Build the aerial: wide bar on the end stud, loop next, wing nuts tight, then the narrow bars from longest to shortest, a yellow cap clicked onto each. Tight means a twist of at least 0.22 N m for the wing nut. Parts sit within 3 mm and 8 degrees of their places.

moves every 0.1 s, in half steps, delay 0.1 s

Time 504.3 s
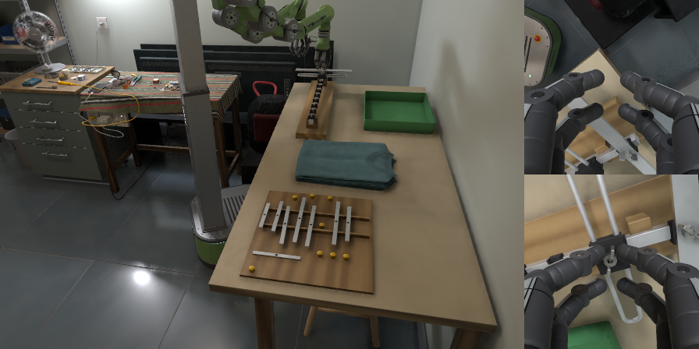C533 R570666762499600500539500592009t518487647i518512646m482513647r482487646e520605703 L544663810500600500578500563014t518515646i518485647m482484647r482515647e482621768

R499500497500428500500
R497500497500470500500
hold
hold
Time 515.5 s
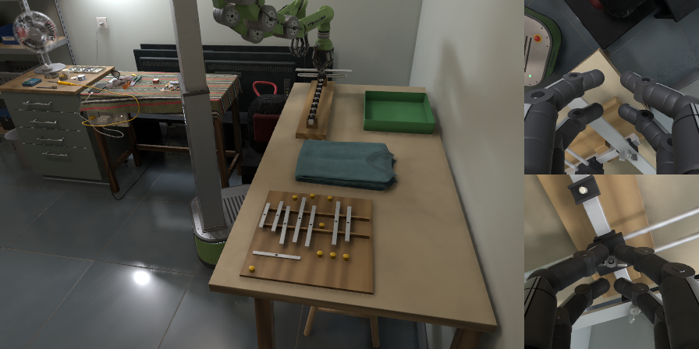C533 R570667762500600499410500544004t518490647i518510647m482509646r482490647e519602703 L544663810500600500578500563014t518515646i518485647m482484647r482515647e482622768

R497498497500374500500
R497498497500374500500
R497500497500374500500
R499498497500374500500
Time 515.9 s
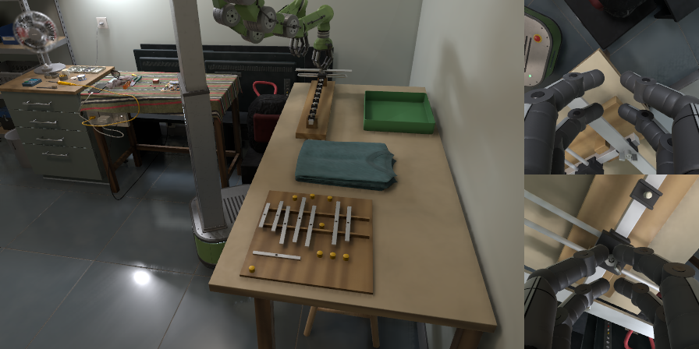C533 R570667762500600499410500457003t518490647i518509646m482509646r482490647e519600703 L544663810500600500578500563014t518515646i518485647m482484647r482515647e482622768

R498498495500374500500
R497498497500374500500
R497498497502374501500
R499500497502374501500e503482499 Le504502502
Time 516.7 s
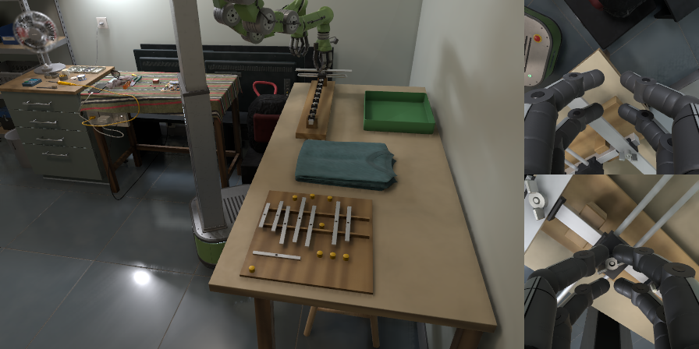C533 R570669762501600500554500416003t518490647i518509646m482509646r482490647e519596703 L544663810500600500578500563014t518515646i518485647m482484647r482515647e482622769

R499512497500616500500
R497504497501626498500
R497498497501626498500
R497498497500626500500r500501500
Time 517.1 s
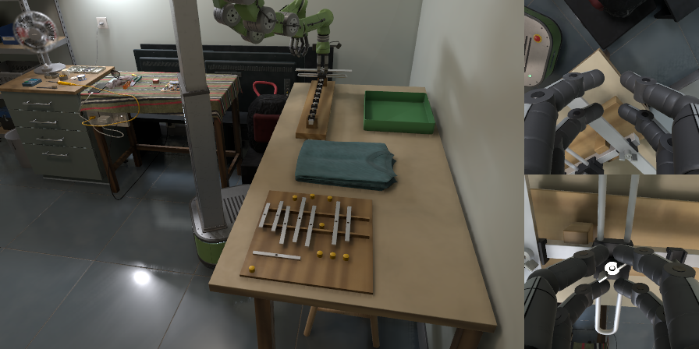C533 R570671762501600500478500403003t518490647i518509646m482509646r482490647e519599703 L544663810500600500578500563014t518515646i518485647m482484647r482515647e482622769

R499498497500626500500i500501501
R499498497500626500500r500501500
R497498497500626500500
R497500497500626500500
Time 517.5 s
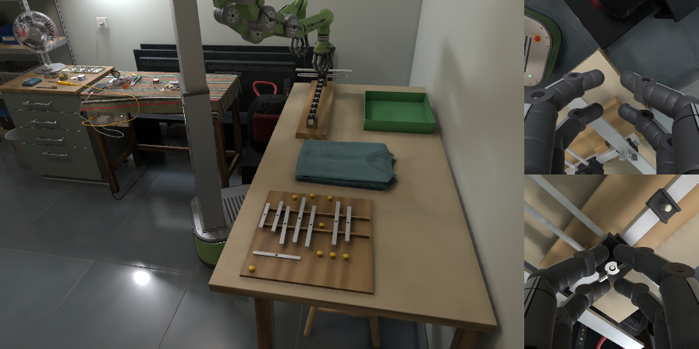C533 R570671762500600499410500457003t518490647i518510647m482509646r482491647e519600703 L544663810500600500578500563014t518515646i518485647m482484647r482515647e482622769

R497500497500626500500
R497498497500626500500
R499498497500626500500
R499498497500626500500
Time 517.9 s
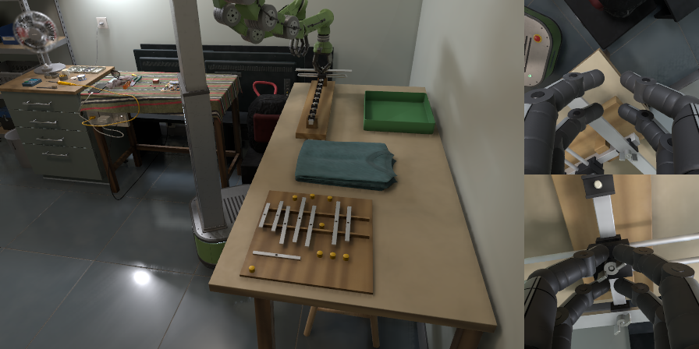C533 R570671761500600499410500544003t518490647i518509647m482509646r482490647e520602703 L544663810500600500578500563014t518515646i518485647m482484647r482515647e482622768

R497498497500626500500
R497498497500618500500
R499498497500576500500r500500499
hold
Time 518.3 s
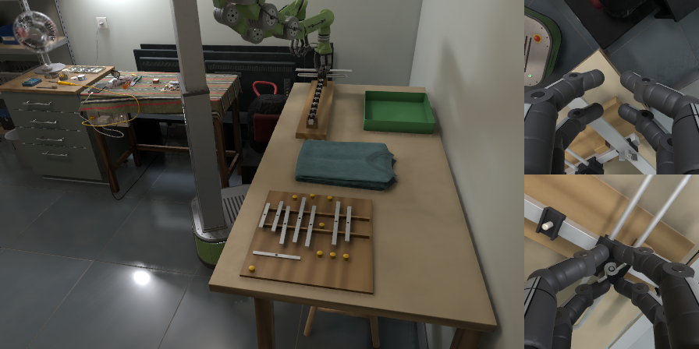C533 R570671761499600499473500596003t518490647i518509647m482509646r482491647e520603703 L544663810500600500578500563014t518515646i518485647m482484647r482515647e482622769

hold
R497498497500500500500
Ri500501500
R499496497500492500500
R499488497500450500500
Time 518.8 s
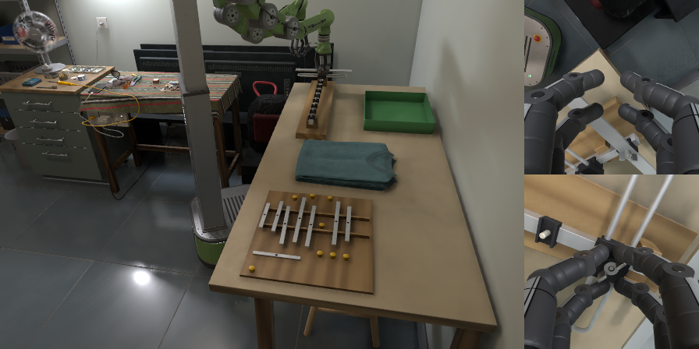C533 R570671762499600499478500598003t518490647i518509647m482509646r482490646e520602703 L544663810500600500578500563014t518515646i518485647m482484647r482515647e482622769

R497478497500404500500r500501500
R495476496500380500500r500500501
R497480497500376500500i500499500
R497490497500374500500
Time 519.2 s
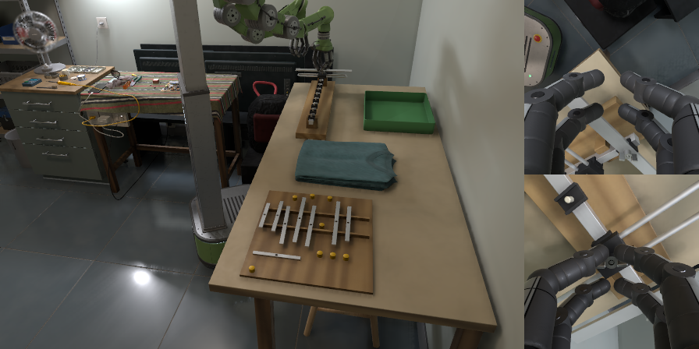C533 R570668761500600499422500563004t518490647i518510647m482509646r482490646e520602703 L544663810500600500578500563014t518515646i518485647m482484647r482515647e482622769

R499494497502374501500
R497498497500374500500
R499498497500374500500
R497498497500374500500
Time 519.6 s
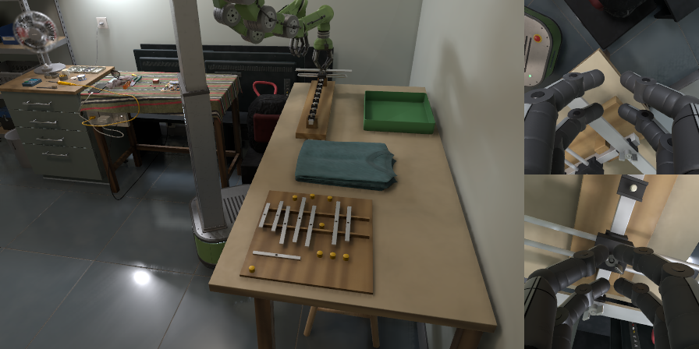C533 R570667762500600499402500478003t518490647i518509647m482509646r482490647e519601703 L544663810500600500578500563014t518515646i518485647m482484647r482515647e482622769

R499498497500374500500
R497498497500374500500
R497498497500374500500
R498498495502374501500
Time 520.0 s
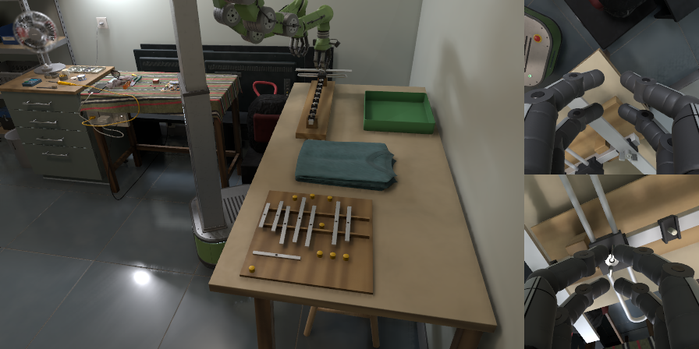C533 R570667762501600499456500410003t518490647i518509647m482509646r482490647e519599703 L544663810500600500578500563014t518515646i518485647m482484647r482515647e482622769

R499500497502374501500
R499506497500374500500
R499512497501392498500
R497516497500474500500e504492502 Le504502502
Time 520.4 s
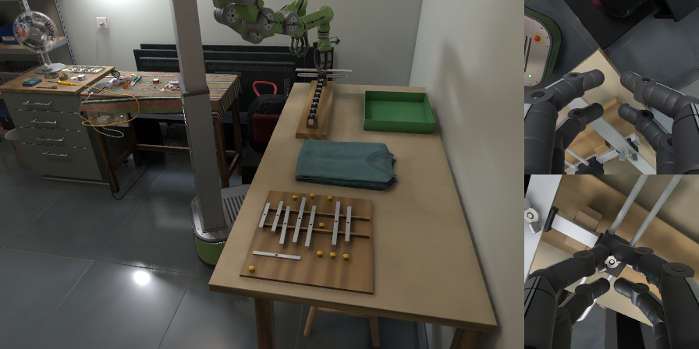C533 R570668762501600500542500409003t518490647i518509647m482509646r482490647e519597703 L544663810500600500578500563014t518515646i518485647m482484647r482515647e482622769

R497520497500564500500
R499510497501614498500
R497504497501626498500
R497500497500626500500
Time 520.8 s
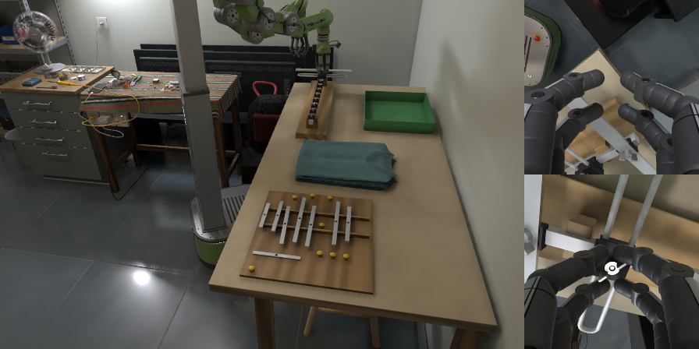C533 R570671762501600500501500400003t518490647i518509647m482509646r482491647e519598703 L544663810500600500578500563014t518515646i518485647m482484647r482515647e482622769

R497500497500626500500
R499498497500626500500i500501500
R497498497500626500500
R497498497501626498500r500500499
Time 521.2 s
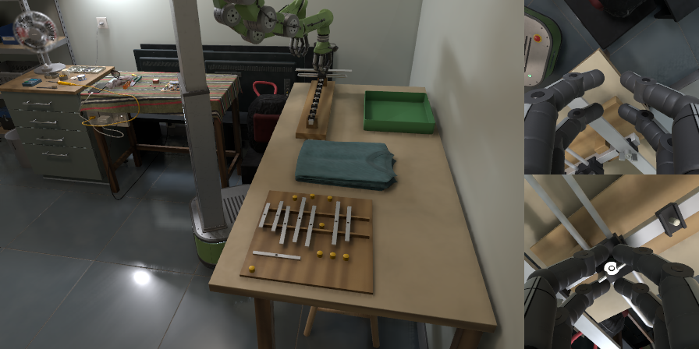C533 R570671762500600499422500437002t518490647i518509647m482509646r482490647e519600703 L544663810500600500578500563014t518515646i518485647m482484647r482515647e482622769

R497498497501626498500
R497500497500628500500
R499498497500626500500i500502500
R499498497500626500500
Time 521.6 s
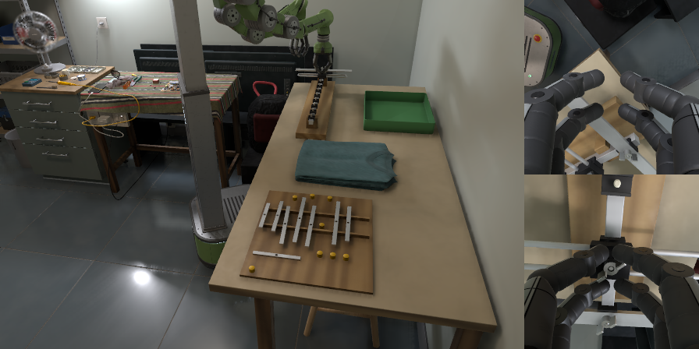C533 R570671761500600499403500522002t518490647i518509646m482509646r482490646e519601703 L544663810500600500578500563014t518515646i518485647m482484647r482515647e482622769

R499498497500626500500
R499498497500626500500
R497496497500610500500i500501501r500500501
R497488497500526500500
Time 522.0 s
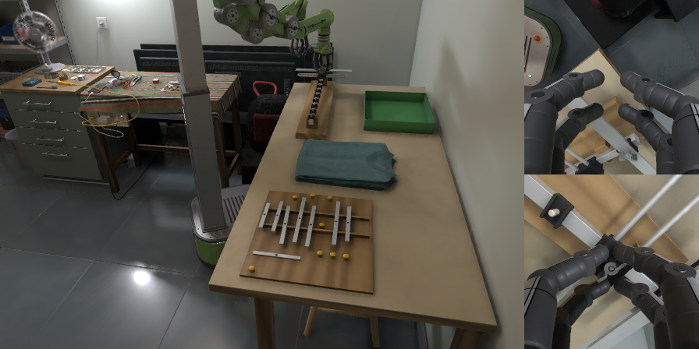C533 R570671761499600499456501590003t518490647i518510646m482509646r482490646e520602703 L544663810500600500578500563014t518515646i518485647m482484647r482515647e482622769

R499478497501434498500r500501501
R499476497502384501500r500501500e500498500 Le500488500
R497480497500376500500i500499500
R497488497500376500500
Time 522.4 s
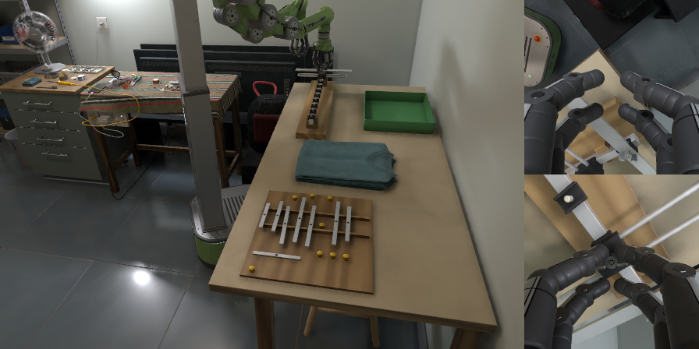C533 R570668762499600499429500571004t518490647i518511647m482509646r482491647e520602703 L544663810500600500578500562014t518515646i518485647m482484647r482515647e482621768

R497494497500374500500
R497498497500372500500
R499498497500374500500
R499498497500374500500
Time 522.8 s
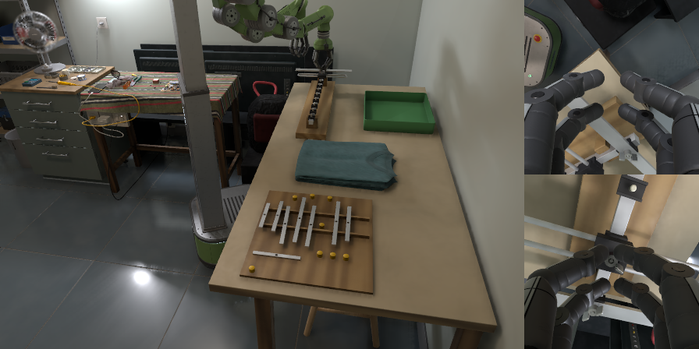C533 R570667762500600499402500478003t518490647i518510647m482509646r482491647e519602703 L544663810500600500578500563014t518515646i518485647m482484647r482515647e482621768

R497500497500374500500
R497498497500374500500
R497496497500374500500
R497498497500374500500
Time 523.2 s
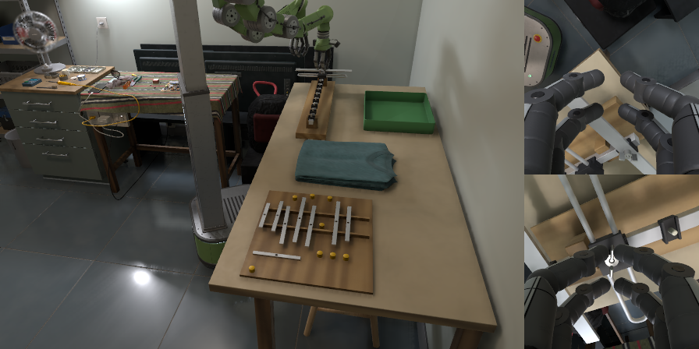C533 R570667762501600499456500410003t518490647i518510647m482509646r482491647e519601703 L544663810500600500578500563014t518515646i518485647m482484647r482515647e481621768

R498502495502374501500
R499506497502376501500
R499510497500392500500
R497518497500472500500
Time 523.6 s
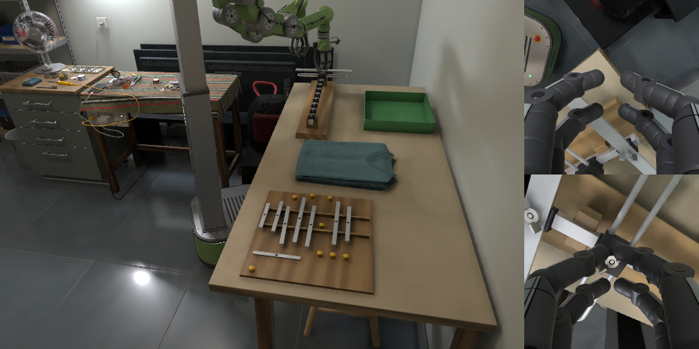C533 R570668762500600500542500409003t518490647i518510647m482509646r482491647e519600702 L544663810500600500578500563014t518515646i518485647m482484647r482515647e482621768

R499518497501564498500
R499512497501616498500
R499502497501626498500
R497500497500626500500r500499500
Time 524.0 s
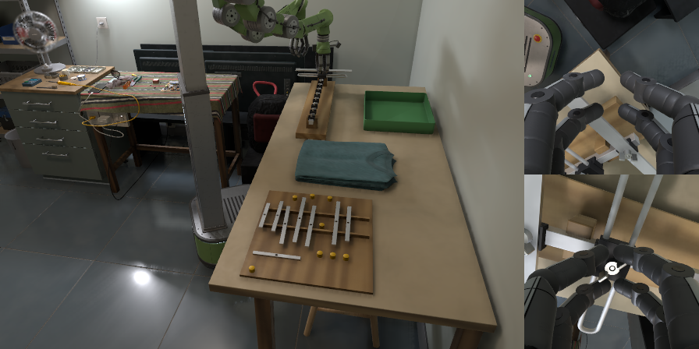C533 R570671762501600500500500400003t518490647i518510647m482509646r482491647e519601703 L544663810500600500578500563014t518515646i518485647m482484647r482515647e482621768

R497500497500626500500
R497500497500626500500
R497500497500626500500r500499500
R499498497500626500500
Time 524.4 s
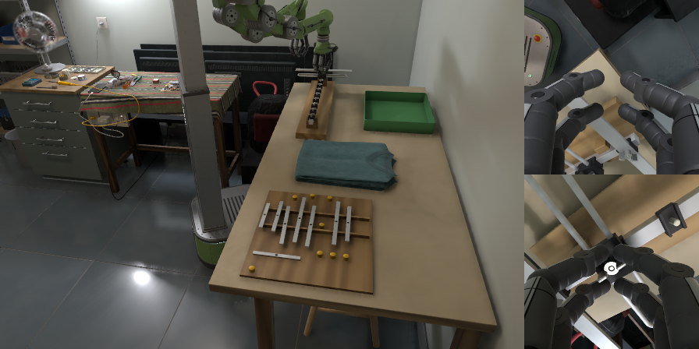C533 R570671761501600499422500437003t518490647i518509647m482509646r482491647e519602703 L544663810500600500578500563014t518515646i518485647m482484647r482515647e482621768

R499498497500626500500i500500499
R499498497501628498500
R497498497501626498500
R497498497500626500500
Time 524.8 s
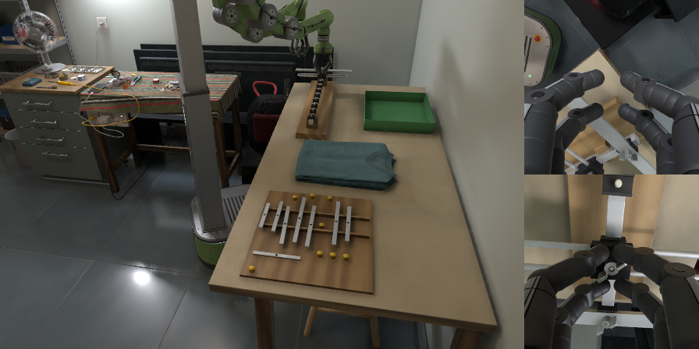C533 R570672761500600499403500522003t518490647i518509646m482509646r482491646e519602703 L544663810500600500578500563014t518515646i518485647m482484647r482515647e481621768

R499498497500626500500i500501500
R499498497500626500500i500501501
R497498497500618500500
R497498497500576500500
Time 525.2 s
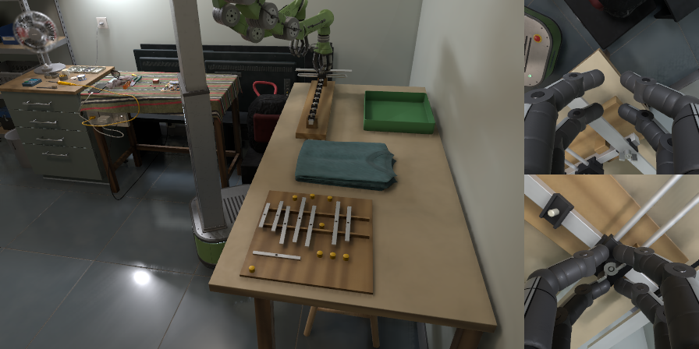C533 R570672762499600499456501590003t518490647i518509646m482509646r482490646e520603703 L544663810500600500578500563014t518515646i518485647m482484647r482515647e481621768

R499498497500530500500
hold
hold
R497488497502450501500
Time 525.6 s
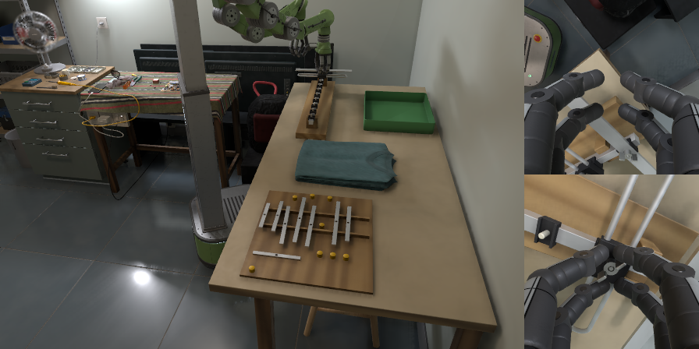C533 R570672762499600499478501598003t518490647i518509647m482509646r482490646e520603703 L544663810500600500578500563014t518515646i518485647m482484647r482515647e481621768

R497478497502400501500
R497476497500376500500
R497480497500374500500
R497488497500374500500
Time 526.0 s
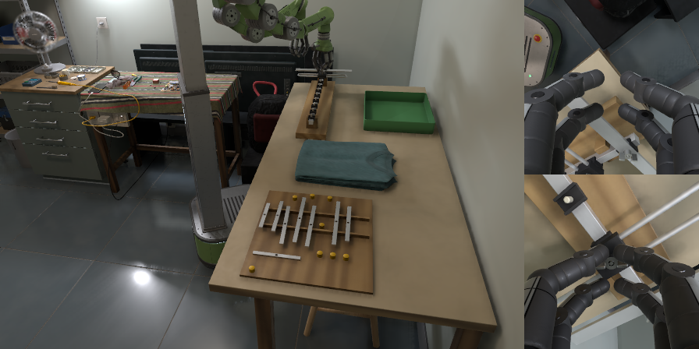C533 R570668761499600499422500563003t518490647i518510647m482509646r482490647e520603703 L544663810500600500578500563014t518515646i518485647m482484647r482515647e481621768

R499494497500374500500
R497498497500374500500
R499496497500374500500
R498500495500374500500
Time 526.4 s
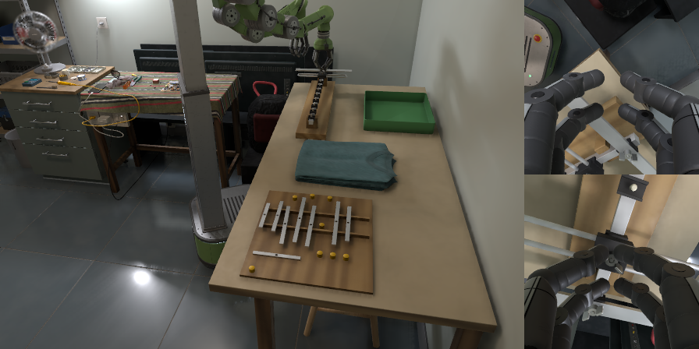C533 R570667762500600499402500478003t518490647i518510647m482509646r482490647e519602703 L544663810500600500578500563014t518515646i518485647m482484647r482515647e482621768

R497498497500374500500
R497500497502374501500
R499496497502374501500
R500498496500376500500
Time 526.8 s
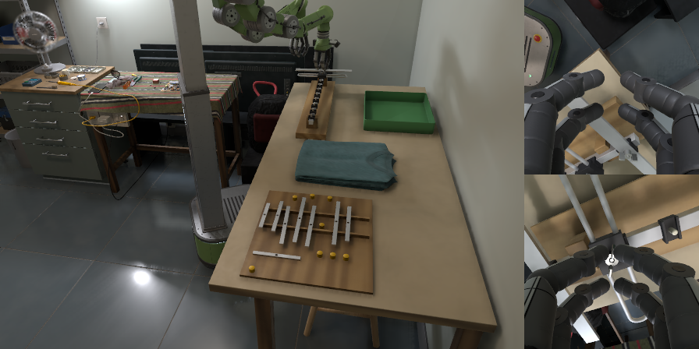C533 R570667762501600499447500415003t518490647i518510647m482509646r482490647e519601703 L544663810500600500578500563014t518515646i518485647m482484647r482515647e482621768

R499498497501376498500
R497506497500374500500
R497512497500390500500
R497518497502472501500
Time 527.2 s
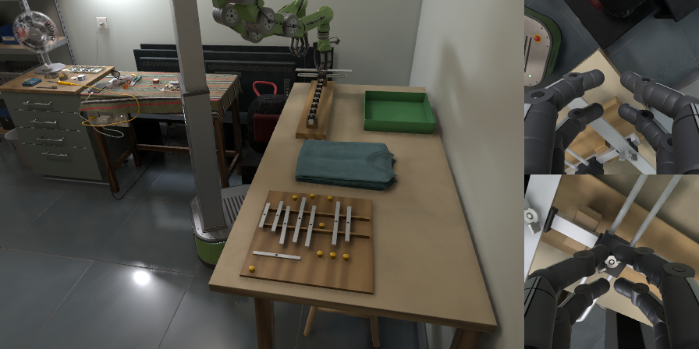C533 R570668761501600500542500409003t518490647i518510647m482509646r482490647e519599703 L544663810500600500578500563014t518515646i518485647m482484647r482515647e482621768

R499520497502564501500
R499512497500614500500
R499502497501624498500
R497500497501624498500
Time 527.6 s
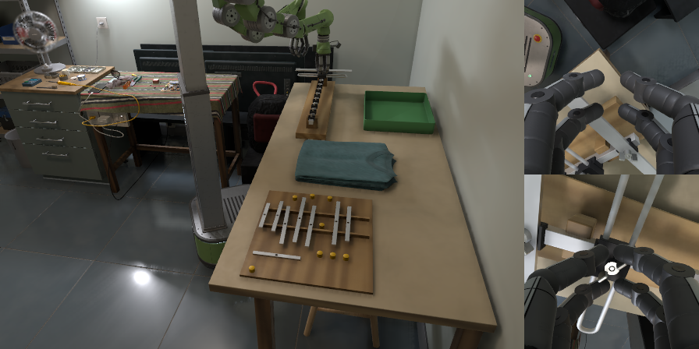C533 R570671762500600500501500400003t518490647i518510647m482509646r482490646e519600703 L544663810500600500578500563014t518515646i518485647m482484647r482515647e482621768

R497500497500624500500
R497498497500624500500
R499498497500624500500
R497500497500624500500
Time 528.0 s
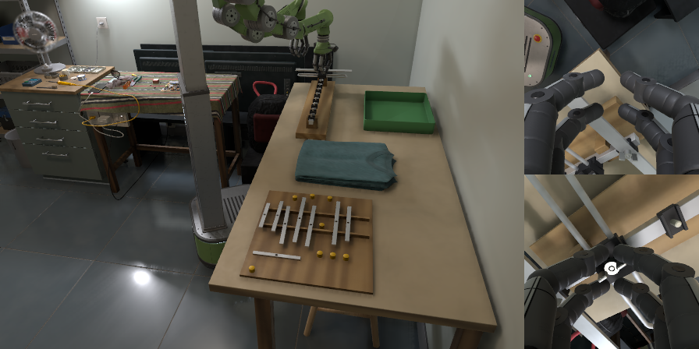C533 R570671762501600500431500428003t518490647i518509647m482509646r482490646e519602703 L544663810500600500578500563014t518515646i518485647m482484647r482515647e481621768

R497498497500622500500r500501500
R497498497500624500500
R499498497500616500500
R499498497500574500500
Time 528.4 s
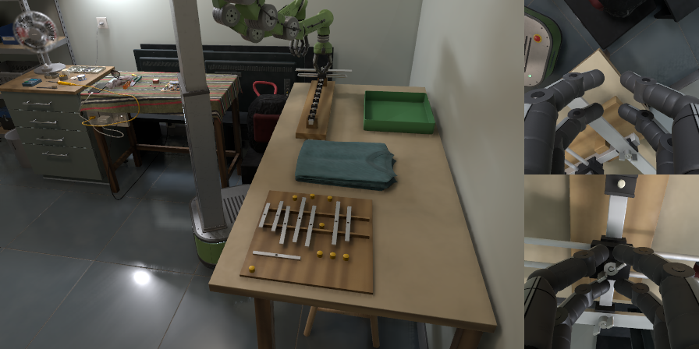C533 R570672761500600499402500518003t518490647i518509647m482509646r482490647e519603703 L544663810500600500578500563014t518515646i518485647m482484647r482515647e481621768

R497498497500530500500
hold
hold
R499498497500514500500
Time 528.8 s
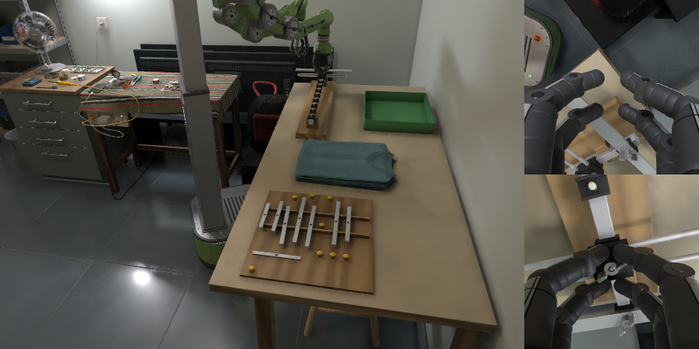C533 R570672761500600499408500540003t518490647i518509647m482509646r482491647e519603703 L544663810500600500578500563014t518515646i518485647m482484647r482515647e481621768

R499498497500530500500
R499498497500536500500
R497498497500538500500
R497498497500538500500
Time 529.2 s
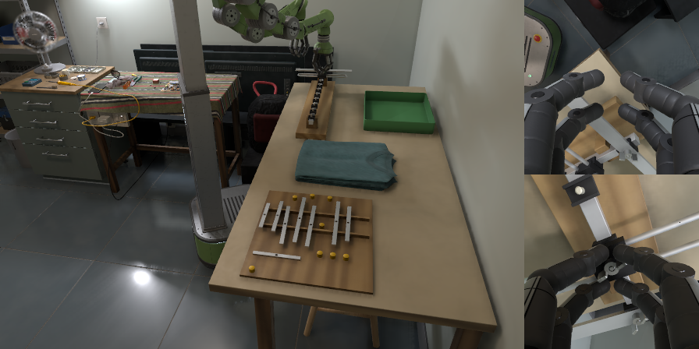C533 R570672761500600499418500557003t518490647i518510647m482509646r482491647e520602703 L544663810500600500578500563014t518515646i518485647m482484647r482515647e481621768

R497498497500538500500
R499498497500536500500
R499498497500536500500
R497498497501536498500
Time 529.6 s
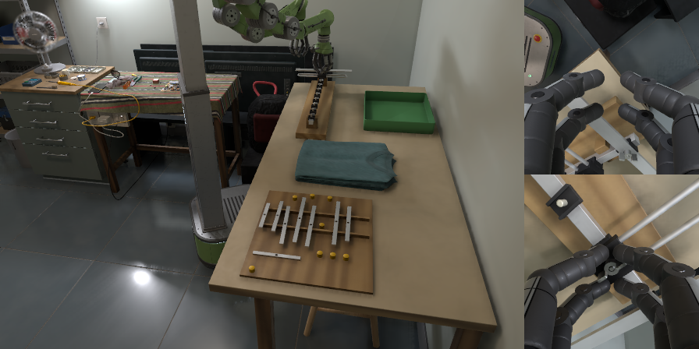C533 R570672761499600499436500577003t518490647i518510647m482509646r482491647e520602703 L544663810500600500578500563014t518515646i518485647m482484647r482515647e482621768

R497498497501538498500
R499498497500538500500
R499498497502538501500
R497498497502536501500
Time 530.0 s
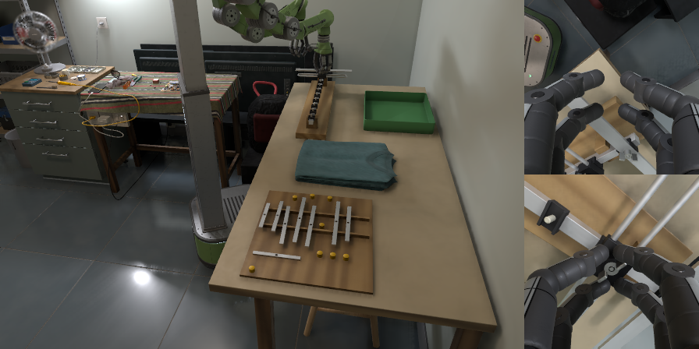C533 R570672761499600499456501590003t518490647i518510647m482509646r482491647e520603703 L544663810500600500578500563014t518515646i518485647m482484647r482515647e481621768

R497498497500536500500
R499498497500536500500
R499498497500538500500r500499500
R499498497500538500500
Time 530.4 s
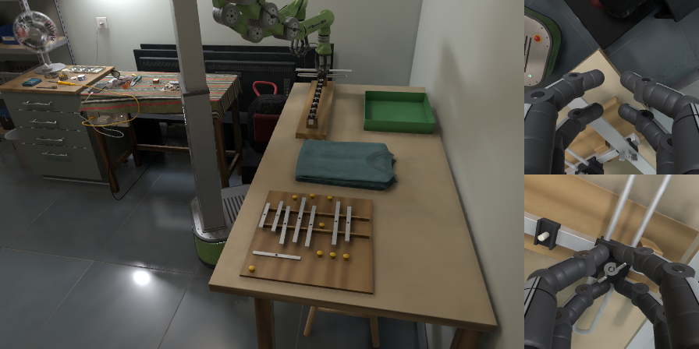C533 R570672761499600500484500599003t518490647i518510647m482509646r482491647e520603703 L544663810500600500578500563014t518515646i518485647m482484647r482515647e482621768

R497498497500534500500
R497498497500522500500
hold
Rr500501500
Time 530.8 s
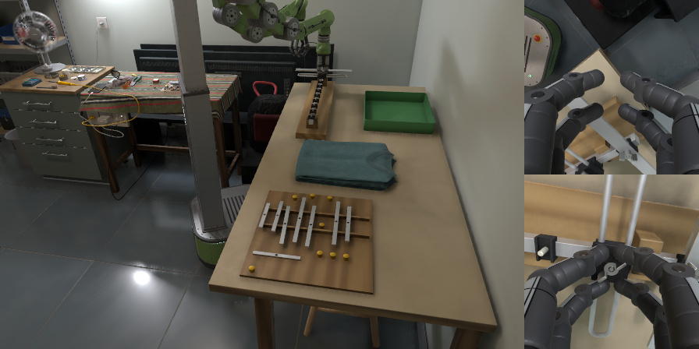C533 R570672762499600500504500600003t518490647i518510647m482509646r482490647e520603703 L544663810500600500578500563014t518515646i518485647m482484647r482515647e481621768

hold
R497498497501502498500
R499498497501516498500
R499498497500532500500
R499498497500540500500
